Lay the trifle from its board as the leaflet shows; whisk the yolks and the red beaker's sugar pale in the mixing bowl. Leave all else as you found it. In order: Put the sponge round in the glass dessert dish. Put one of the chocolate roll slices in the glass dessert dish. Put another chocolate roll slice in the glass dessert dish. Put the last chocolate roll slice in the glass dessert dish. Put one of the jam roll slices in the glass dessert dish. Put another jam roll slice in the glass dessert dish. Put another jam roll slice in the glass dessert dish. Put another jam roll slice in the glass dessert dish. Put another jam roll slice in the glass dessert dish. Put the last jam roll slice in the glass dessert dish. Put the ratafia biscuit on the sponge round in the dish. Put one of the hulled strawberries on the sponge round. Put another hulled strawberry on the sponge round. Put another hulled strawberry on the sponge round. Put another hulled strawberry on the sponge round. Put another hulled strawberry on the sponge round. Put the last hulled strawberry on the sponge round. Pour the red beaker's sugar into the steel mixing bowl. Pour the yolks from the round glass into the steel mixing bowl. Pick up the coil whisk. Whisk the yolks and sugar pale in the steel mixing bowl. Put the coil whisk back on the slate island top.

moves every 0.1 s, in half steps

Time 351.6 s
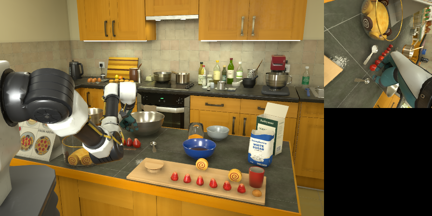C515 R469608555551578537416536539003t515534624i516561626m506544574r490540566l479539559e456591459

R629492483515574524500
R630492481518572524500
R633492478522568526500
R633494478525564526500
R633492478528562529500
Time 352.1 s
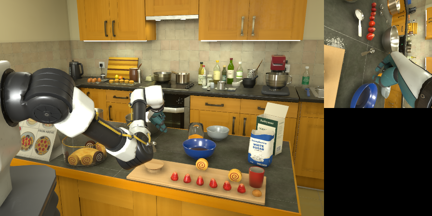C515 R503607550549585519450510586003t515533624i516561626m506544574r490540566l479539559e479588448

R636492479531560529500
R630492478532554527500
R609494480528542523500
R577494484521528516500
R538494490511516509500
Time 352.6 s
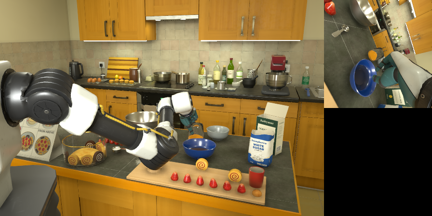C515 R532607546537590521490481598003t515533624i516561626m506544574r490540566l479539559e496581436

R510494496
hold
hold
R499498499 B501502496
B502506484
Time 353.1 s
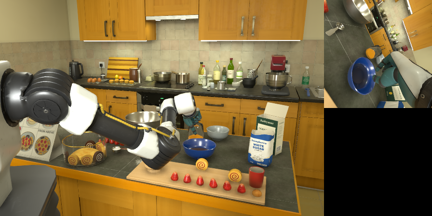C515 R534607546537590522493479598003t515533624i516561626m506544574r490540566l479539559e496581436

B505512467
B507518453
B509523442
B510525436
B510525435
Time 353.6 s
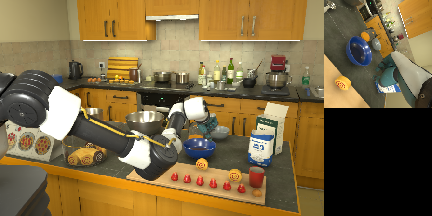C515 R549606519540590514511479597003t515533624i516561626m506544574r490540566l479539559e492581419

B509522440
B508518450
B506513464
B503507481
hold
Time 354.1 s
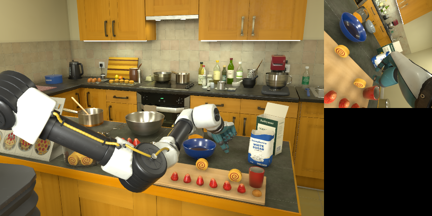C515 R559607495542591508527479594003t515533624i516561626m506544574r490540566l479539559e487581405

hold
hold
hold
hold
hold
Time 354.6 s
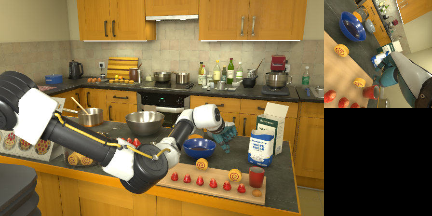C515 R560607495542590508527479594003t515533624i516561626m506544574r490540566l479539559e487581405

hold
hold
hold
hold
R499498499t500499500
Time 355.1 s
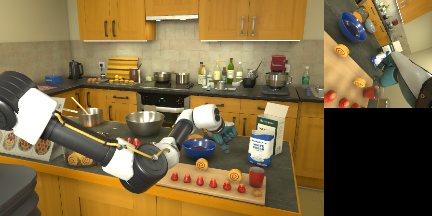C515 R560607495542590508527480594003t515533624i516561626m506544574r490540566l479539559e487581405

R503514497t500490500i499510500
R509532494
R511542492
R514544492
R514544492
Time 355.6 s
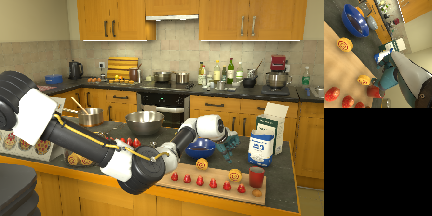C515 R562615494542591508527480594018t515524624i515570626m506544574r490540566l479539559e485582406

R514542492
R514540492
R513538493
R510532493
R506522494
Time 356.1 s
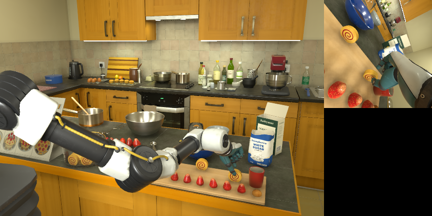C515 R567627492542591508527480594018t515524624i515571626m506544574r490540566l479539559e483584410

R501510496
hold
hold
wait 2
Rt500505500i500494500
hold
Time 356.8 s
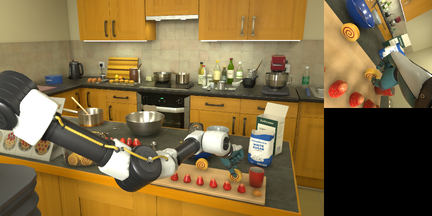C515 R567628492542590508527480594015t515526624i515568626m506544574r490540566l479539559e483584411

Rt500505500i500493500
Rt500504500i500493500
Rt500504500i501493500
Rt500504500i501493500
Rt500502500i501493500
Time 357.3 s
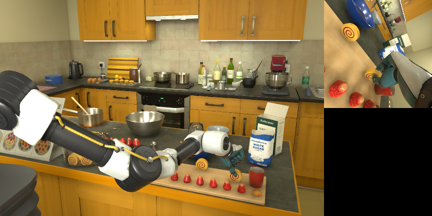C515 R567628492542590508527480594006t515531625i516559626m506544574r490540566l479539559e483584411

Rt501503499i501495498
Rt501508497i501492496m500500498r500501498l500500498
Rt501513496i502489495m500500497r500500497l501500497
R496492499i501490496m500500497r500500497
R490474501m500500497r500500497l501501497
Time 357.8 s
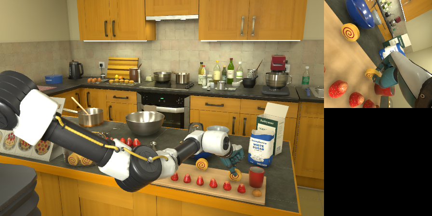C515 R567628492542591508527480594002t515532624i516556625m506544571r490540563l479539557e483584411

R477454505m500500497r500500497
R453434515500496503500t501510497m500500497r500500497l500500498
R426424525497490506500m500500497r500500497l500500498
R399434535496484510500
R385452540494478514500m500500497r500501497l500501498
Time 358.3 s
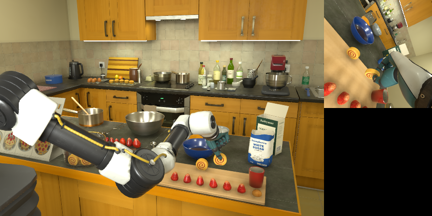C515 R551613498537592509521482596002t515533624i516556625m506544567r490540559l479540553e484584405

R378466544494474517500
R375470547493470515500m500500497l500501498
R374474546496468516500m500500497r499501499
R372474547497466514500
R372476544498466513500
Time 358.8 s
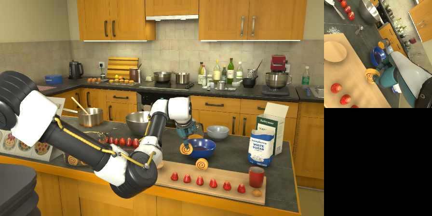C515 R519607509523596513496488599002t515533624i516556625m507544563r490542556l478541551e480588410

R371478546501466513500m500501499r500502499
R374480546501464513500
R374480546503462511500
R374482546504462510500
R375484544507462510500
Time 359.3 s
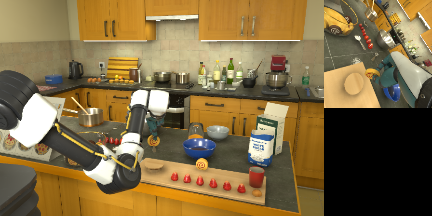C515 R487603521509598520467484593003t515533624i516556625m507545562r490543556l478541551e469594422

R374486543507460510500
R374486543508460509500
R375488544511460509500
R375490544513460507500
R377492543515460507500
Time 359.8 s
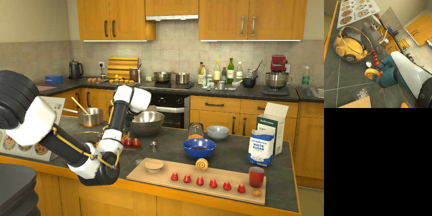C515 R455601533494596529438473574003t515533624i516556625m507545562r490543556l478541551e452597435

R374492543517458506500
R374494543518458507500
R374496543520458506500
R375500541520458506500
R377500543523458506500
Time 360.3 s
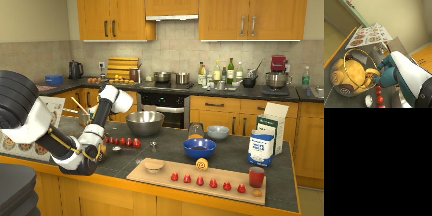C515 R423601544476589539418460541003t515533624i516556625m507545562r490543556l478541551e435594447

R377504543525460506500t502510497i501492497
R382506540525462506500
R401508533521468504500
R431508523517476503500
R463504511
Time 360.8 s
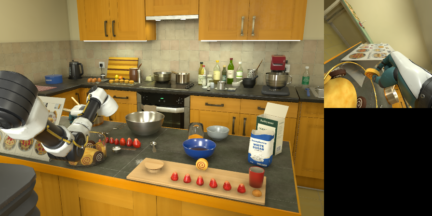C515 R398603553461580545413452510003t516533624i516556625m507545562r490543556l478541551e423587456

R486500503504496501500
hold
hold
hold
hold
R483536500
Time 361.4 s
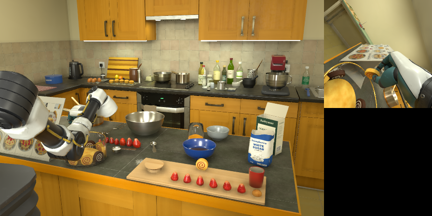C515 R397603554460580545413451508003t516533624i516556625m507545562r490543556l478541551e423586456

R470574501
R465592501
R470582501
R480566500
R492548497
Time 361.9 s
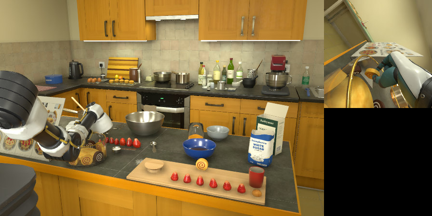C515 R391621554460580545413451508003t516533624i516556625m507545562r490543556l478541551e420587456

R500528497
R500518497
R499508499
hold
hold
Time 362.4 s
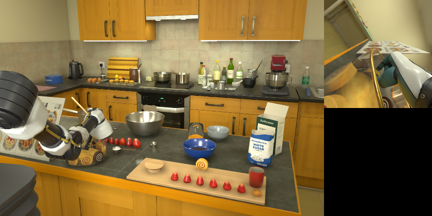C515 R391628554460580545413451509003t516533624i516556625m507545562r490543556l478541551e421586456

hold
Rt501505499i501496499
Rt500499500i500499500
Rt500498500i500502500
Rt500496500i499504500
hold
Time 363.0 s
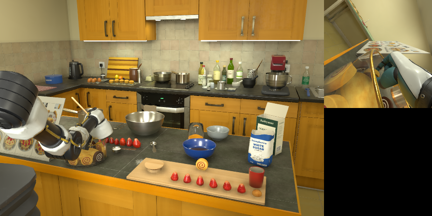C515 R391628554460580545413451509008t516529624i516560625m507545562r490543556l478541551e421586456

hold
Rt500501500i500504500m500499504r500498504l500500502
Rt500501500m500499505l500500503
Ri500505500
Ri499505500
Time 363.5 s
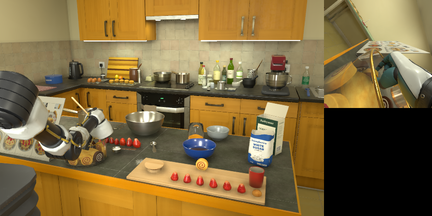C515 R392628554460580545413451509008t516529624i516562624m507544567r490541560l478541554e421586456

R496494499l500499501
R496488499i499505501
R494484500i499506501
R496484501
Ri499506501l501500500
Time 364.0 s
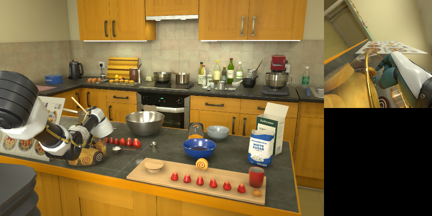C515 R392626554460580545413451509009t516529624i516563624m507544567r490541560l478540554e421586456

R494490500i499506502
hold
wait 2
Rt499504500i500499500m499499507r500499506l500499505
R490494499t499503500i500496499
R489494500t500507499i501492498m500500503r500500502l500499502
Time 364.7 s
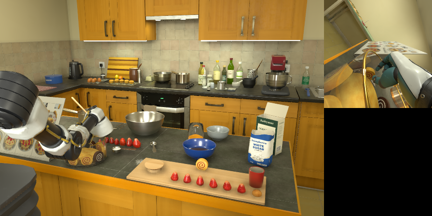C515 R392626555460580545413451509005t515532624i515561625m506543572r490540564l478539558e420586456

R490490499t501510497i502489497m500500497r500500497l501500497
R496472499r500500497l501501497
R506446497499502499500m500500497r500500497l501501498
R531420492496506499500t500503499i500497499m500500497r500500497l501501498
R558410482490512499500t499492503i498508503m500500505r500500504l500499504
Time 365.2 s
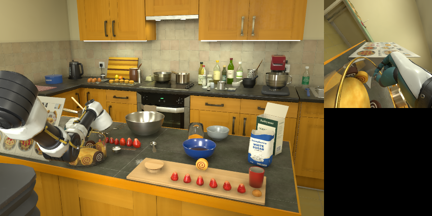C515 R393616554461580545413452511000t516540622i517552623m506543569r490540561l479540555e420588455

R594432472482524498500t499494503
R615462468475534497500t500494502i499507502
R626486466470540498500r500500502
R626490466472542500500t500499500
R625494464473544498500
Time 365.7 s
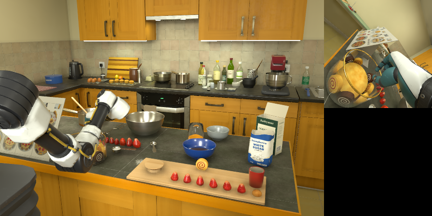C515 R422607547474589537420459544003t515533624i516560625m506543574r490540566l479539560e433594448

R625494464476544498500
R628492464477546500500
R628494464479546498500
R626494466482544498500
R628494464483544500500
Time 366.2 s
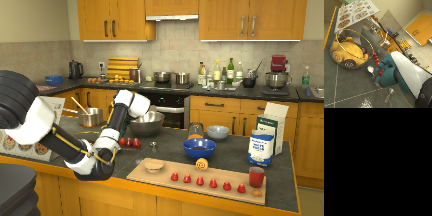C515 R456607538487596526445471578003t515533624i516560625m506543574r490540566l479539560e450595439

R628492464486546500500
R628492464489546500500
R628492464492546500500
R626494463492546500500
R626494463494546500500
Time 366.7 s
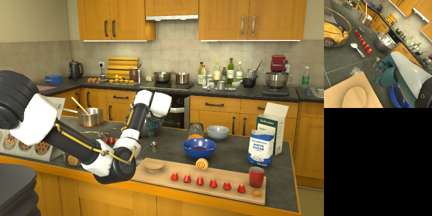C515 R489606529495598520481480596003t515533624i516560625m506543574r490540566l479539560e466591430

R629494463497544500500
R628494461499544499500
R628492461500544497500
R625494464503542497500
R622494464504540496500
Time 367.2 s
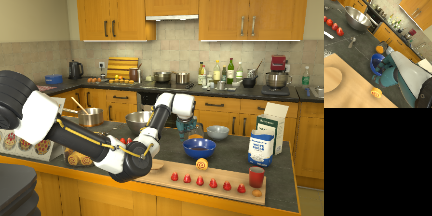C515 R519605521502598519515481597003t515533624i516560625m506543574r490540566l479539560e477585423

R599494470504532496500
R572494477504524496500
R535494488503514497500
hold
hold
